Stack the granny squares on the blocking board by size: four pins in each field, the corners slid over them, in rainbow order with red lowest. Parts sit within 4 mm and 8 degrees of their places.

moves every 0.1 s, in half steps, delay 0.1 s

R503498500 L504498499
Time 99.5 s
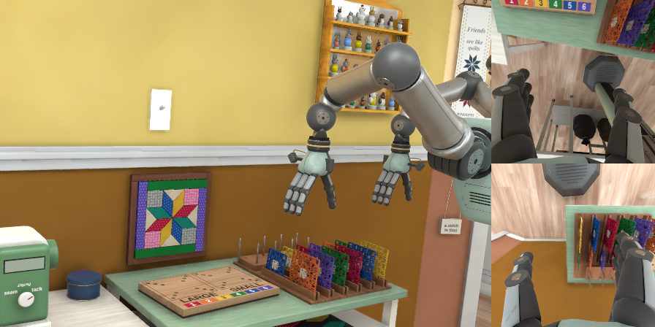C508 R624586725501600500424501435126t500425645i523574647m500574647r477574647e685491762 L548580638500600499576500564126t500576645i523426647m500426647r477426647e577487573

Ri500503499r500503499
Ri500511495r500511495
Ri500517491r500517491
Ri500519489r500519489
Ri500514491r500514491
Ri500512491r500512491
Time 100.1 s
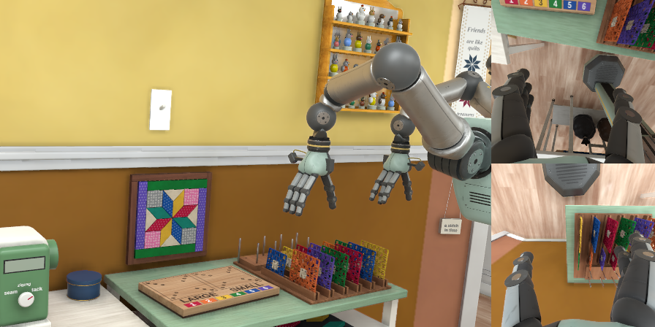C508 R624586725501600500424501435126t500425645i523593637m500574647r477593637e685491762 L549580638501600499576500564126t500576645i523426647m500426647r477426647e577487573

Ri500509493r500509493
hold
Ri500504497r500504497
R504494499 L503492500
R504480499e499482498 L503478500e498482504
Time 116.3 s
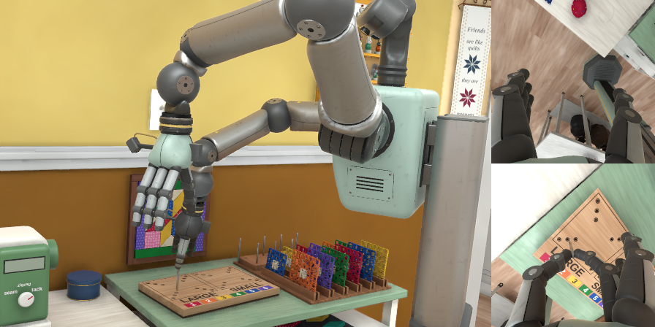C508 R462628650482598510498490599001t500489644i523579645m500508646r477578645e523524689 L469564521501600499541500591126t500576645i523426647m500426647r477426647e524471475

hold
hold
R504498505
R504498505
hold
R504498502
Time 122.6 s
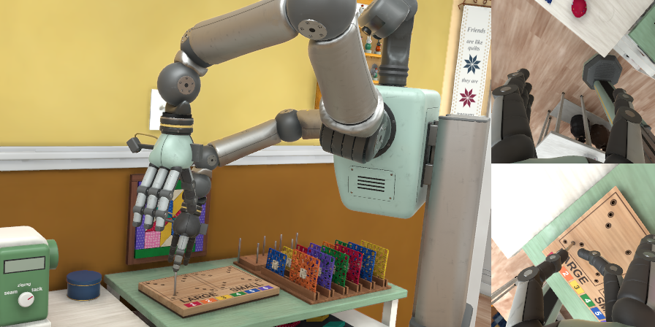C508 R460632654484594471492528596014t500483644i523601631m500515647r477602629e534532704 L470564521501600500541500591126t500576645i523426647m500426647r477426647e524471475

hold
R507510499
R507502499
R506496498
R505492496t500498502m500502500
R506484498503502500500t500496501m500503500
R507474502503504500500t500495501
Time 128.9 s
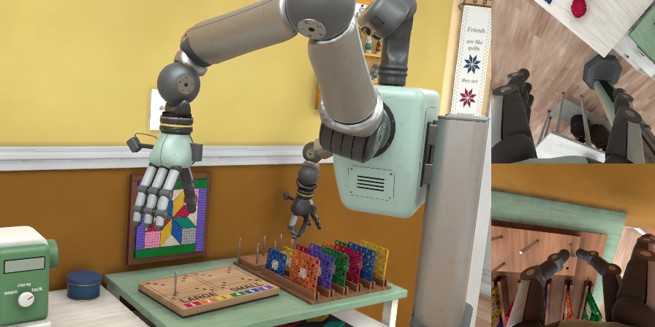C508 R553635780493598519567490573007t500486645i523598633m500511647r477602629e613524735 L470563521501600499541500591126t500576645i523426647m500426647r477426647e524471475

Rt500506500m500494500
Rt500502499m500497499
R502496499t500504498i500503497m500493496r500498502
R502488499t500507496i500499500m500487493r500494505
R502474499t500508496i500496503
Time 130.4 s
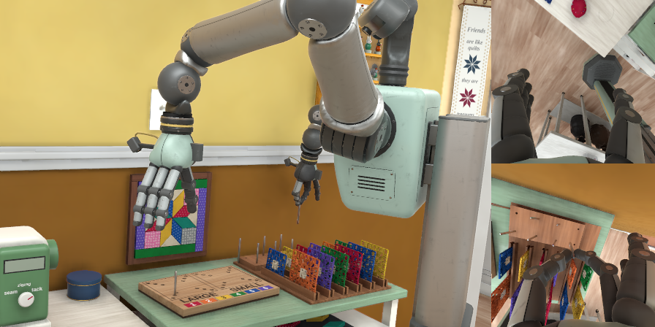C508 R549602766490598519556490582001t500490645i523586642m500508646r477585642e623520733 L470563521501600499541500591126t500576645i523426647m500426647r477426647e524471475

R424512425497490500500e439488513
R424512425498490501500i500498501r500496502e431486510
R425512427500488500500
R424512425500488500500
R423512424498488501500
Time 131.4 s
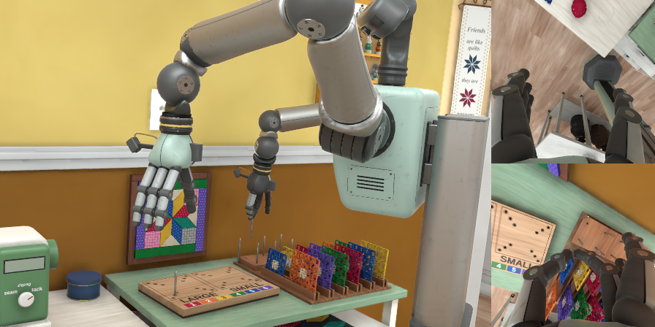C508 R506609726488598515538490592001t500490645i523580644m500508646r477578645e580517734 L469564521501600499541500591126t500576645i523426647m500426647r477426647e524471475

R424512425501490502500
R424512425500488500500
R422512426498488501500
R425512427498490501500
R424512425498488501500
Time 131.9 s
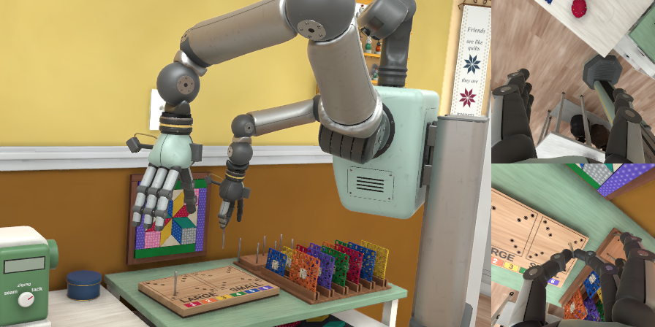C508 R485614705486598513528491596001t500490645i523578645m500508646r477578645e556518724 L469564521501600499541500591126t500576645i523426647m500426647r477426647e524472475

R427512428501488502500
R427512428501490502500
R425512427500490500500
R425512427498488501500
R425510429500488503500
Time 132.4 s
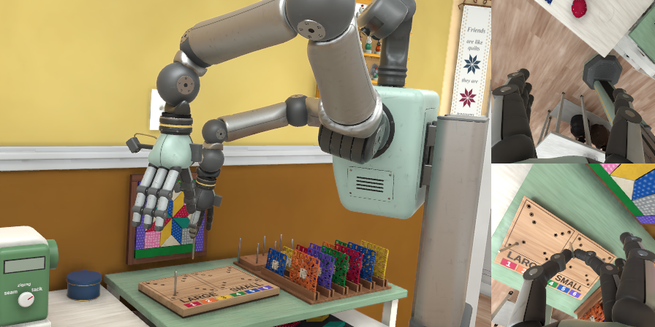C508 R464617684485598512518491598001t500490645i523578645m500508646r477578645e535522706 L469564521501600499541500591126t500576645i523426647m500426647r477426647e524472475

R429512431500490503500
R438518439500490500500
R458528457500490500500
R474536475500492503500
R488532489
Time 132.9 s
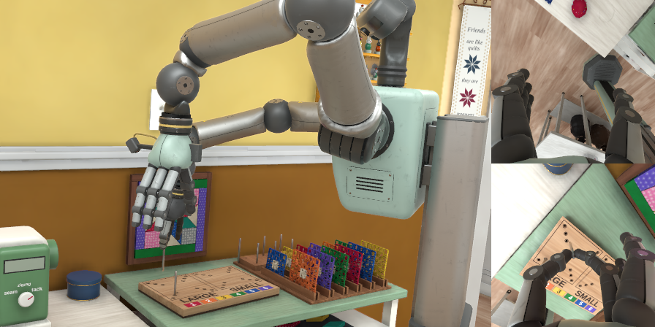C508 R447624668484598510508492599001t500490645i523578645m500508646r477578645e522527688 L469564520501600499541500591126t500576645i523426647m500426647r477426647e524471475

R499520498501498502500
R503510500500498500500
hold
R503498500
hold
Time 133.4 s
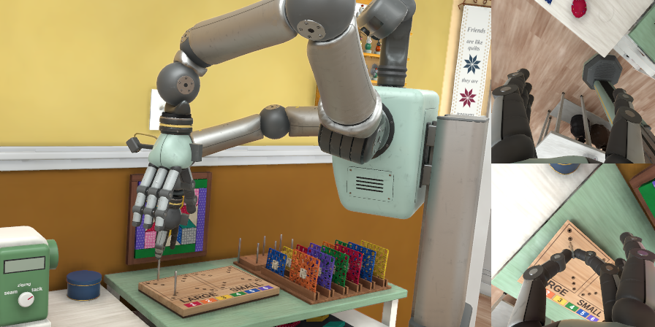C508 R446628667483598509506492599001t500490645i523578645m500508646r477578645e522529687 L469564521501600499541500591126t500576645i523426647m500426647r477426647e524472475

hold
hold
R505498503
R505498503
hold
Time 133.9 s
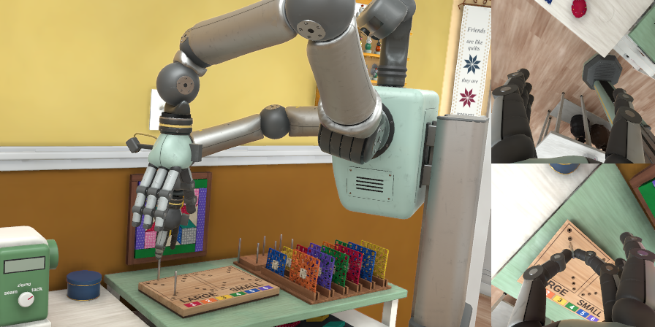C508 R446628668483598509507492599001t500490645i523578645m500508646r477578645e522529687 L469564521501600499541500591126t500576645i523426647m500426647r477426647e524472475

R504498502
hold
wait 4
R496502498503500500500
R492506496504500502500
R495510497504500502500
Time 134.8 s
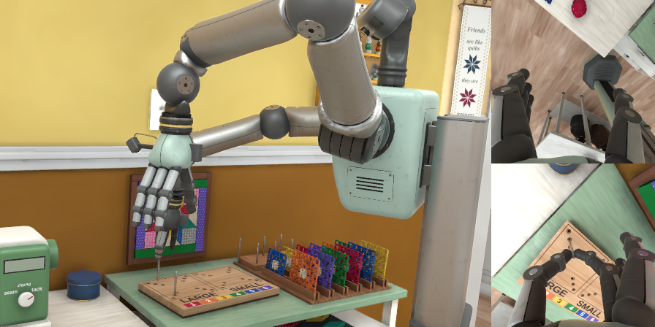C508 R445629667483598511507490599001t500490645i523578645m500508646r477578645e521529685 L469564521501600499541500591126t500576645i523426647m500426647r477426647e524472475

R497512500
R501510502
hold
R504500502
hold
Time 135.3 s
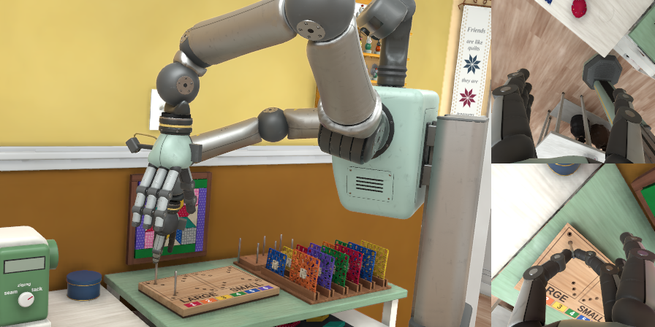C508 R444631667482598512507489599001t500490645i523578645m500508646r477578645e521531684 L469564521501600499541500591126t500576645i523426647m500426647r477426647e524471475

hold
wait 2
R504502502
R504506502t500506498m500490496
R503504500500500503500t500502500m500497499
R503502500501500504500t500499500m500501500
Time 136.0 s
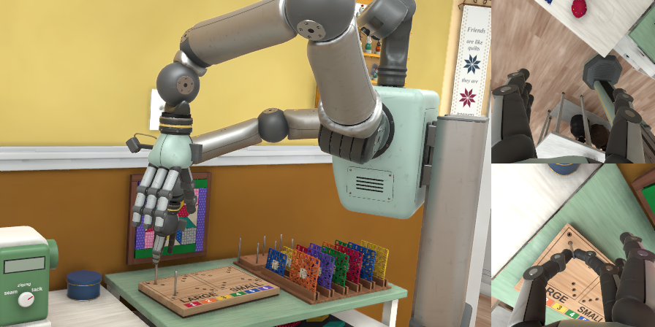C508 R444632667481597512507489599002t500489645i523578645m500509647r477578645e521531684 L469564521501600499541500591126t500576645i523426647m500426647r477426647e524471475

R504502502501500502500
R504500502499500498500t500499500m500501500
R503494500495500497500t500498500
R503488503489498499500t500496500m500503500
R504478505480496501500t500495500m500504500
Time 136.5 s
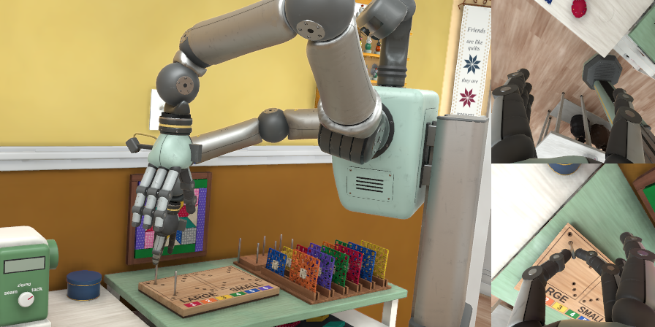C508 R444631667482598506506495600008t500486645i523578645m500512647r477578645e522531685 L469564521501600500541500591126t500576645i523426647m500426647r477426647e524472475

R506472511473494501500t500497500i500503499r500503499
R507472518468494502500t500498500i500511494r500511494
R508478519467494504500i500514492r500514492
R507484518473494501500i500514492r500517489
R506488513480496501500i500513492r500513491
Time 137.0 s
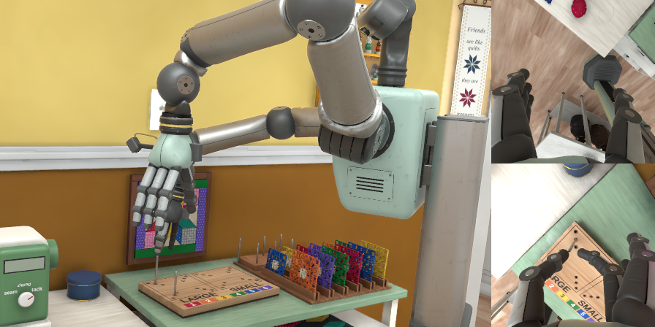C508 R445625671481596481501519598013t500484645i523591638m500515647r477591638e528530698 L470564521501600499541500591126t500576645i523426647m500426647r477426647e524472475

R503492507488498502500i500511492r500511492
Ri500507494
R504498499497500500500r500504496
Ri500503497
R504498502500500500500i500503497r500501499
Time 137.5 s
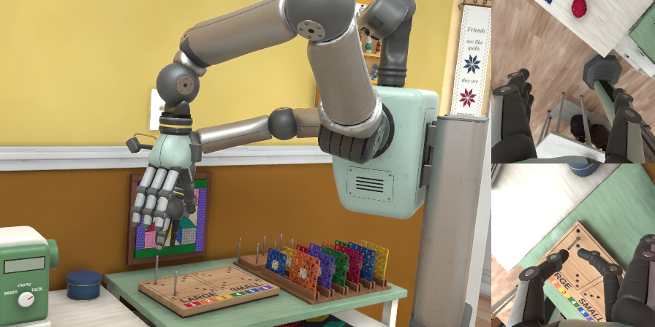C508 R445625671481595475500525597013t500484645i523600632m500515647r477600631e530531699 L469564521501600500541500591126t500576645i523426647m500426647r477426647e524472475

Rr500504496
Ri500504496r500504496
hold
R501500502r500504496
R500506503r500504496
R499512506r500504496
R499518506
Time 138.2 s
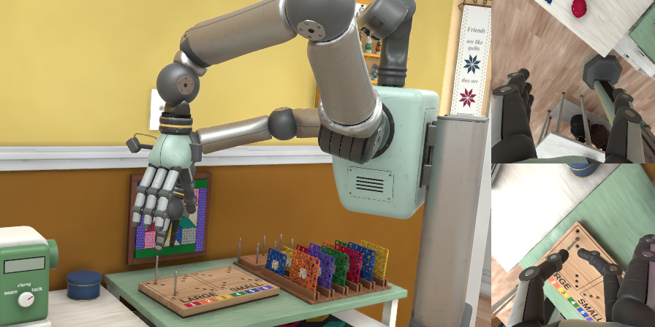C508 R445626672481595475500525597013t500484645i523600631m500515647r477600632e529531698 L469564521501600499541500591126t500576645i523426647m500426647r477426647e524472475

R501522504
R503526503
R507532505t500499500e493512485
R507534505e492510483
R507532505e494510487
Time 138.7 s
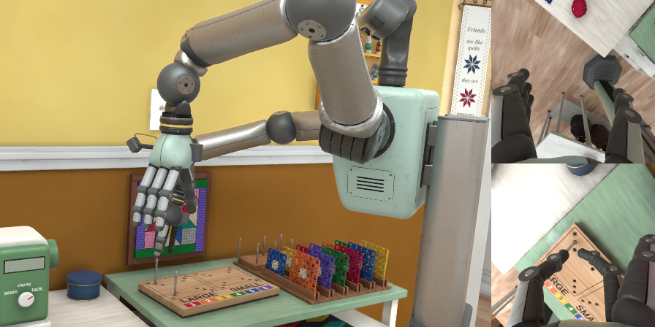C508 R444631673481595475500526597013t500484644i523600631m500515647r477599632e528533696 L470563521501600500541500591126t500576645i523426647m500426647r477426647e524471475

R505524503
Rt500498502
R507516502
hold
hold
R507508499t500498503
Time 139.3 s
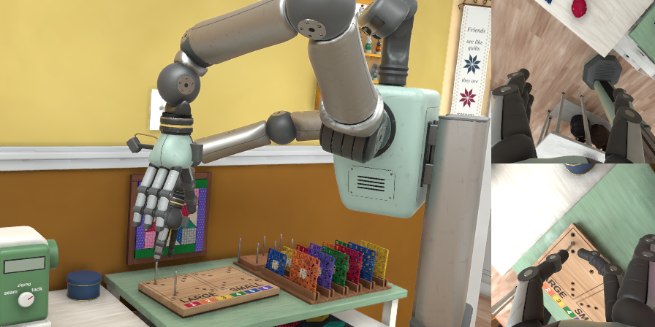C508 R444632673480595474500526597014t500484644i523600631m500515647r477599632e528533696 L470564521501600500541500591126t500576645i523426647m500426647r477426647e524471475

R506500498
R503494497
R503490497t500498502m500501500
R504482499t500496501m500503500
R508474504503502500500t500497499
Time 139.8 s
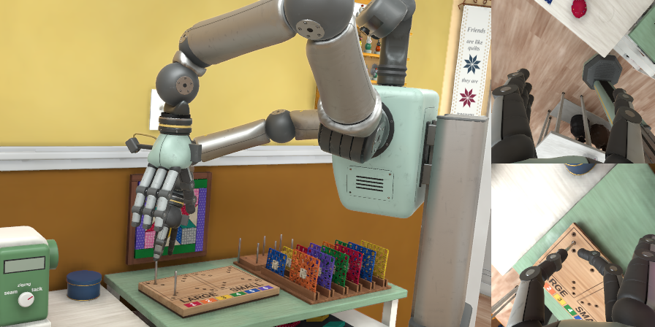C508 R444630673481595475500525597017t500481647i523600631m500515647r477599632e528532696 L469564521501600499541500591126t500576645i523426647m500426647r477426647e524471474

R517464512504506499500t500499498
R527462524504510499500
R546474545506512498500
R563488562506512498500
R573498572506512498500
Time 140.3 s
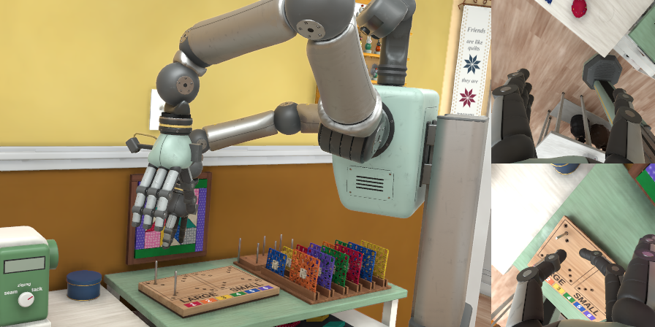C508 R453624682480596482509520598020t500480645i523600631m500517647r477599632e537526709 L469564521501600500541500591126t500576645i523426647m500426647r477426647e524471474

R576498575506512498500
R579498575506514498500
R578498574505514496500
R579498575506514495500
R577500576507512497500
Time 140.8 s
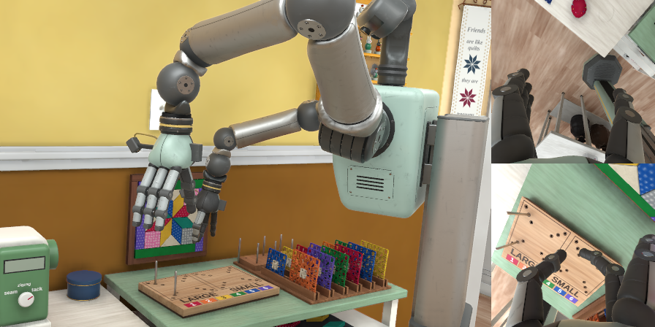C508 R476623705481598492523513596020t500480645i523600631m500517647r477599632e555524724 L469564521501600500541500591126t500576645i523426647m500426647r477426647e524471474

R577500576507512497500
R575498573506512498500
R576498575506514498500
R576498575507514497500
R576498575507514497500
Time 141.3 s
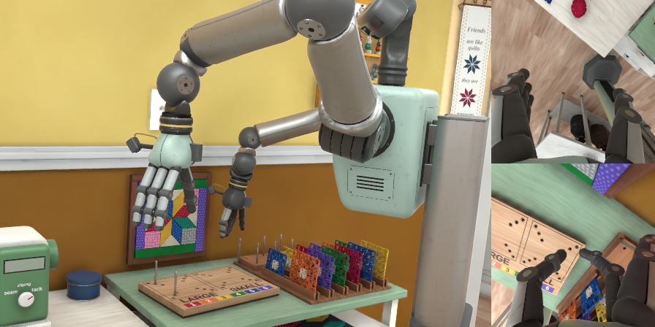C508 R494623724483598499534507594020t500480645i523600631m500517647r477599632e575522732 L470564521501600499541500591126t500576645i523426647m500426647r477426647e524471474

R578500574507512497500
R576500575507512497500
R576498575507514497500
R576498575506514498500
R576498575506514498500e553494506
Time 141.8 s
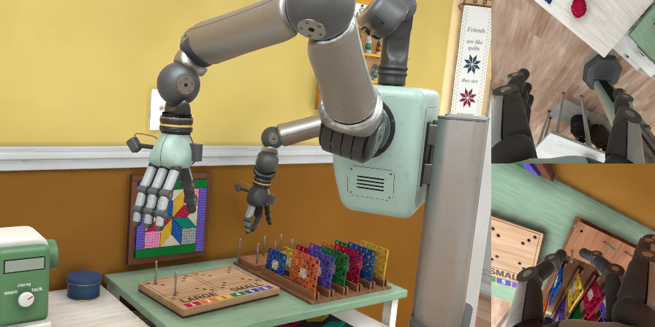C508 R517623748486599508547499588020t500480645i523600631m500517647r477599632e593522736 L470563521501600499541500591126t500576645i523426647m500426647r477426647e524471475

R576498575509514498500
R575498573509512498500
R570498567507512497500
R565500561506512498500
R549508548506510498500
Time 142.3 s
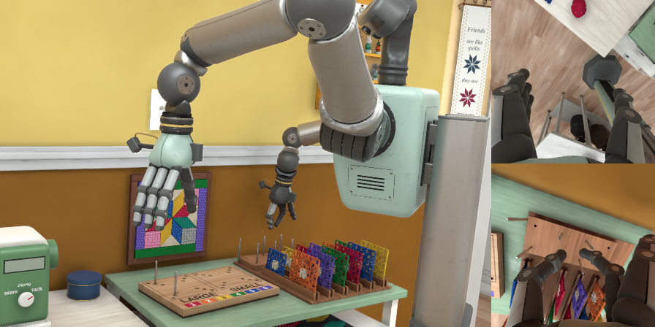C508 R534623765489598515556493583020t500480645i523600631m500517647r477599632e607521736 L470563521501600499541500591126t500576645i523426647m500426647r477426647e524471475

R535518534506508498500
R518520516504506499500
R509518505502504499500
R502510499
hold
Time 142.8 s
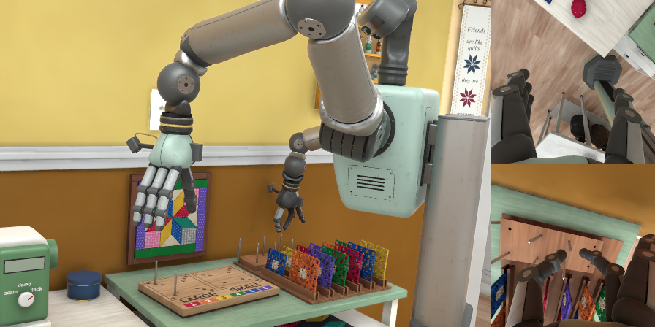C508 R539628770491598518560490580020t500480645i523600631m500518647r477599632e608523736 L469563521501600499541500591126t500576645i523426647m500426647r477426647e524471475

hold
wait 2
R500498497
R499498496
R499498496
hold
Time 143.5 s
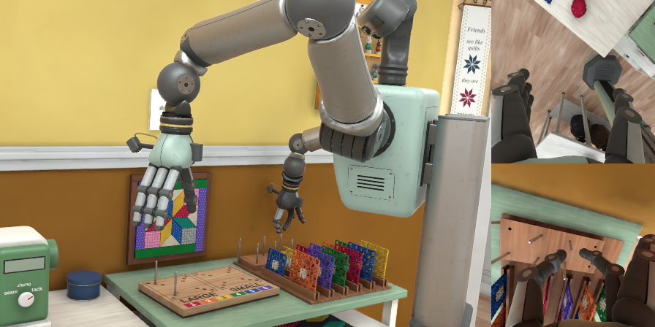C508 R539628770491598518560490580020t500480645i523600631m500518647r477599632e608523736 L470563521501600499541500591126t500576645i523426647m500426647r477426647e524471475

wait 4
R502504499t500501500i500503498m500499500r500503497
R502512499t500504499i500502498m500494498r500502498
R502522499t500502500i500502498m500498500r500503497
R500528500m500497499
R502524499t500504499i500498502m500494498r500502498
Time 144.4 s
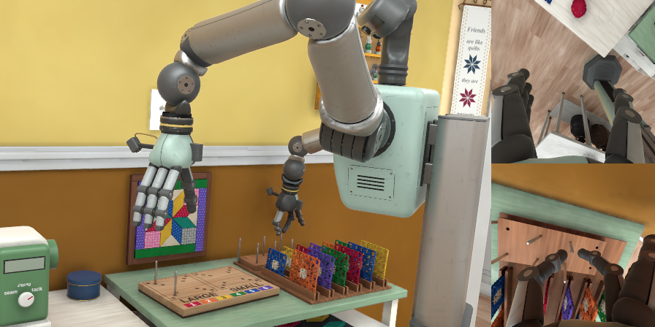C508 R538632770491598518560490580015t500482645i523602630m500514646r477599633e606524736 L470563521501600499541500591126t500576645i523426647m500426647r477426647e524471475

R502514499t500502500i500501499m500498500r500504496
Rt500505500m500497501
R502500499i500501499m500498501
Rt500504500m500496500
Rt500504500m500495500
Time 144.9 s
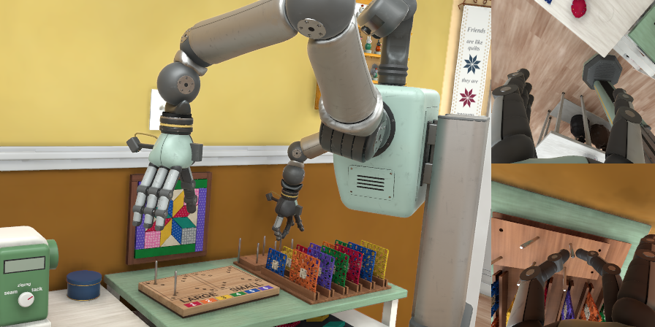C508 R539635770491598518560490580007t500487645i523601631m500511646r477598633e605525736 L470563521501600499541500591126t500576645i523426647m500426647r477426647e524471475

Rt500504500
Rt500501500m500497499
R502496499t500504498i500499500m500493496r500503498
R502488499t500507497i500496504m500488494r500499501
R503474497t500507496i500493506r500495504
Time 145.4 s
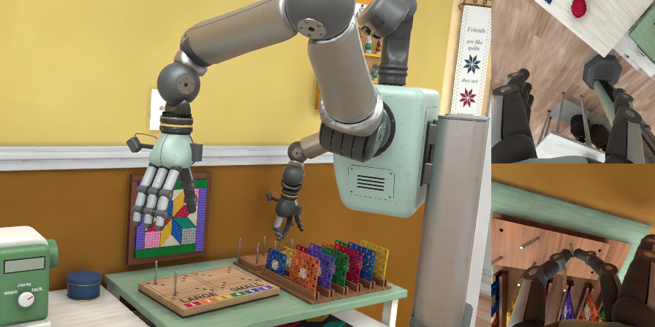C508 R538634770491598518560490580002t500488645i523598633m500508646r477599633e606525736 L470563521501600499541500591126t500576645i523426647m500426647r477426647e524471475

R505450493t500508496i500493505r500493506
R508428488500496500500t500508497i500494505m500489495r500493505
R512412480500492500500i500495504r500495504
R515406470500488500500i500494504
R505420455500488500500i500496502
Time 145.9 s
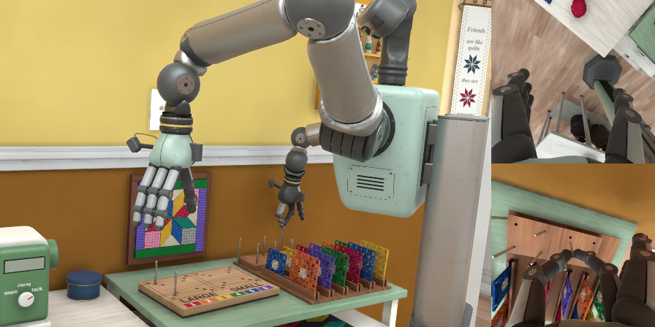C508 R541615766490598518555490583002t500489645i523590639m500508646r477589640e616520735 L470563521501600499541500591126t500576645i523426647m500426647r477426647e524471475

R489440442499488498500i500499501
R469472430499486498500e480486504 Le495500504
R452494415499486498500r500499501
R444506409500486500500
R443512404500486500500
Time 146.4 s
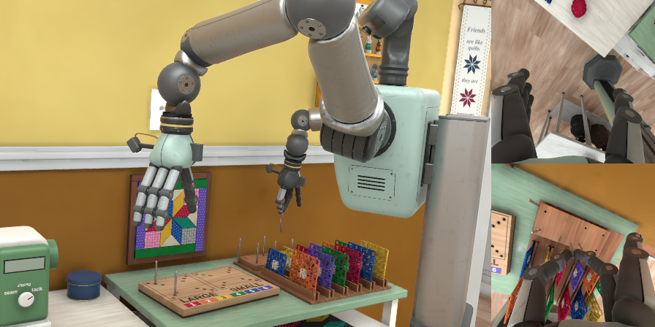C508 R533607748488598517546490588001t500489645i523587641m500508646r477590640e611518735 L470563521501600499541500591126t500576645i523426647m500426647r477426647e524471475

R445512406500488500500
R445512406498488501500
R445514406497488500500
R443514407500486500500e410496493
R443512407500486500500e407494487
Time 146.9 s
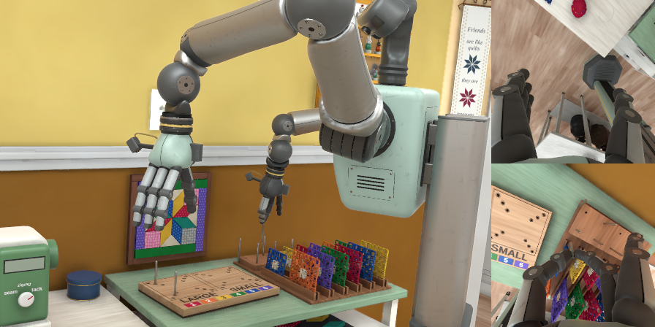C508 R516612720486598515533490594001t500489645i523588641m500508646r477587641e589517735 L470563521501600499541500591126t500576645i523426647m500426647r477426647e524471475

R445512406498488501500e405498481
R445514406498488501500
R443512407498486501500
R446514410500486500500
R446512410500488500500
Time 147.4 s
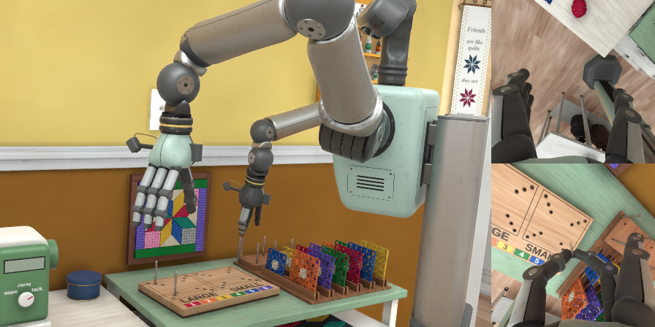C508 R501616697485598513522491597001t500489645i523588641m500508646r477587641e564518728 L469564521501600499541500591126t500576645i523426647m500426647r477426647e524471475

R445512406498488501500
R443512407498486501500
R447514412498486501500e421510440
R453516422498488501500e432506444
R466528442501490502500e448520452
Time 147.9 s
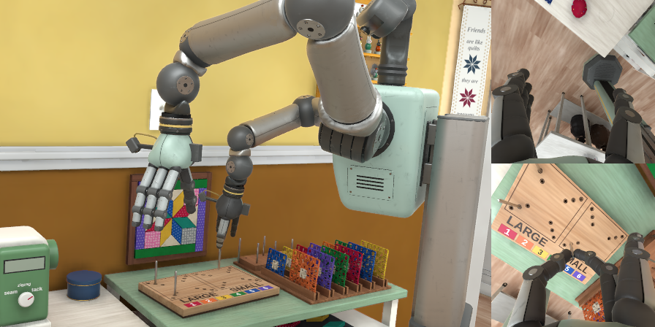C508 R486620671483598510510492599001t500489645i523588641m500508646r477587641e541521713 L469564521501600499541500591126t500576645i523426647m500426647r477426647e524471475

R484538467501492502500e472528471
R493532485498494501500
R500526497498496501500
hold
R503502500
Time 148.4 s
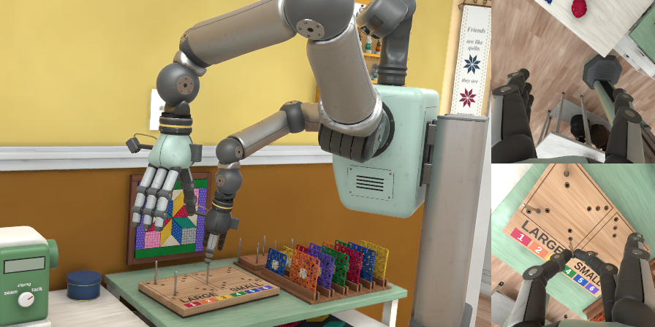C508 R481628665482598509505491600001t500489645i523588641m500508646r477587641e537526709 L469564521501600499541500591126t500576645i523426647m500426647r477426647e524471474

R503498500
hold
hold
hold
R503498503
R504498505
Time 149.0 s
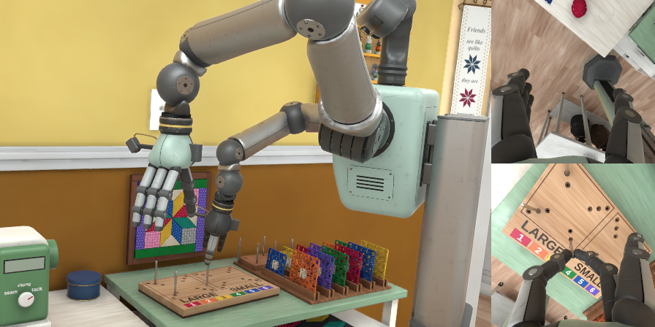C508 R481628665482598509505491600001t500489645i523588641m500508646r477587641e538526709 L469564521501600499541500591126t500576645i523426647m500426647r477426647e524471474

hold
hold
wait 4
R498504501
R494508499502500499500
R496512498
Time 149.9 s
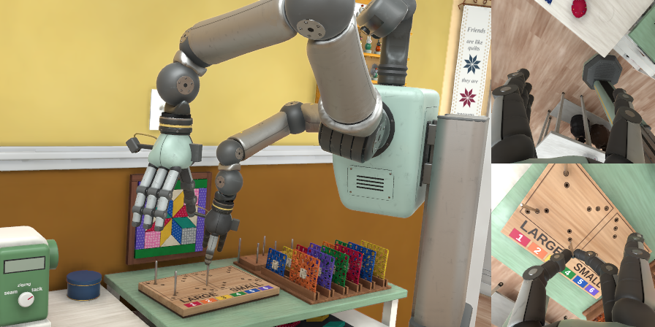C508 R481629665482598510504491599001t500489645i523588641m500508646r477587641e537527709 L469564521501600499541500591126t500576645i523426647m500426647r477426647e524471474

R498512501
R501508502
R503504500
hold
hold
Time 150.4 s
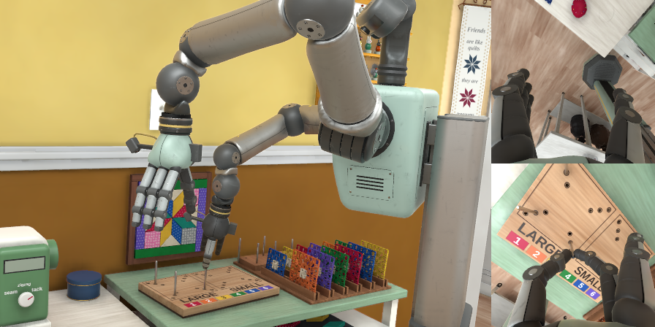C508 R480631665483598510505491599001t500489645i523588641m500508646r477587641e536528708 L469564521501600499541500591126t500576645i523426647m500426647r477426647e524471474

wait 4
R503500500
hold
hold
R503504500
R501506502t500506498i500501499m500492497
R503506500500500503500t500502499i500501500m500497499
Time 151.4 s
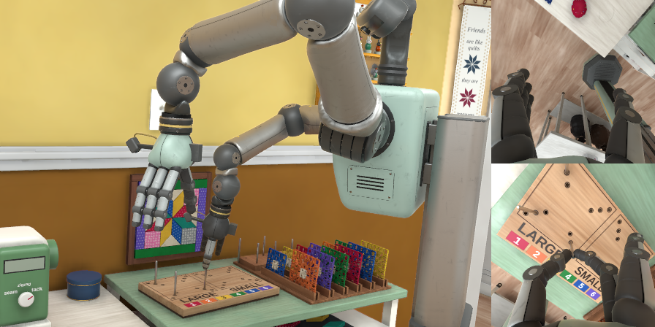C508 R480632665483598510505491599001t500489645i523588641m500508646r477587641e536528708 L469564521501600499541500591126t500576645i523426647m500426647r477426647e524471475

R504506502499500506500t500499500m500501500r500501500
R505504503501500502500i500501499
R503502503500500497500t500498500
R501494502495498497500i500499501m500501500
R503488503489498499500t500496500i500498502m500503500r500499501
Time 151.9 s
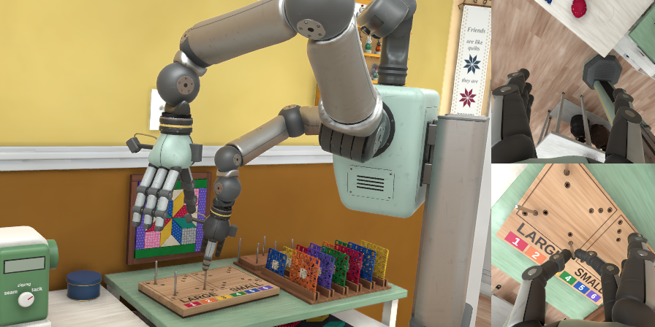C508 R480632665482598510504491600005t500488645i523587641m500510646r477587641e537529708 L469564521501600499541500591126t500576645i523426647m500426647r477426647e524471475

R504478505480498501500t500496500i500499501m500504500r500500501
R505472509472496500500t500497500i500501500m500503500r500499501
R507474515467494501500i500508494m500503500r500506495
R508480519467494501500i500510492r500510493
R507484518473494501500i500508494r500508494
